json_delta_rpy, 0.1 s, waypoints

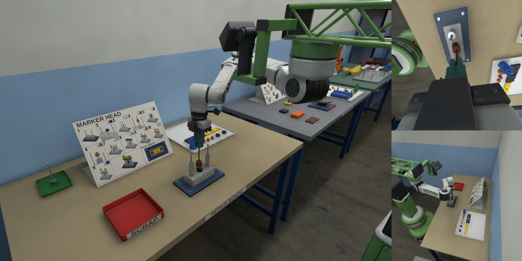R 604 254 988, 0 0 -100, 99 12 0, 5. Base. Camera -75 765 1484, 72 -52 -45, -59 -81 0

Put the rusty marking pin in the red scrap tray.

{"arm": {"position": {"x": 29.8, "y": 21.5, "z": 9.9}, "rotation": {"roll": 0.0, "pitch": -0.1, "yaw": 0.1}, "grip": 0.00}, "base": {"forward": 0.2, "left": 0.1, "turn_left": 0.0}}
